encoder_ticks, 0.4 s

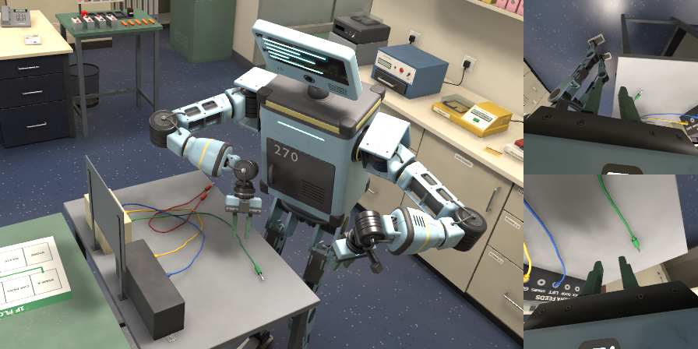R joints 95 30 -103 133 44 -74 74, 355 -37 103, 40 27 -87, -60 80 -3, 29. L joints 65 70 -50 121 101 -94 -76, 337 299 167, -19 -30 -93, 83 -56 1, 29. Torso joints 494. Base. Camera 1479 649 1196, -73 -41 -54, -55 83 11
3124,2390,872,3564,2546,1200,2885,29,2784,2848,1481,3421,3203,981,1180,29,494,0,0,2048

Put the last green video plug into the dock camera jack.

3109,2314,844,3481,2550,1305,2748,29,2789,2843,1475,3435,3197,946,1109,29,494,0,0,2048
